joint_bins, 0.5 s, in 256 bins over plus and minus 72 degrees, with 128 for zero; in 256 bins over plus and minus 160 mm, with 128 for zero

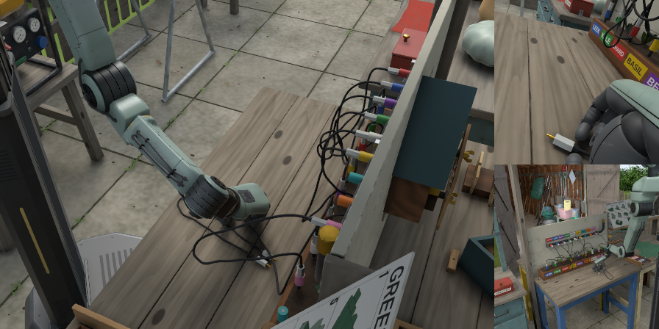R joints 64 19 60 41 -88 -77, 401 -332 4, -6 29 -95, 97 25 2, 10, tips 22 34 129, 24 75 131, 8 53 90, -14 48 80. Torso joints 822. Base. Camera 163 -1175 980, 21 70 -68, 96 -29 0

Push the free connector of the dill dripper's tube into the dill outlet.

128 129 124 128 130 126 0 128 132 128 129 122 128 128 128 128 128 128 128 128 128 128 128
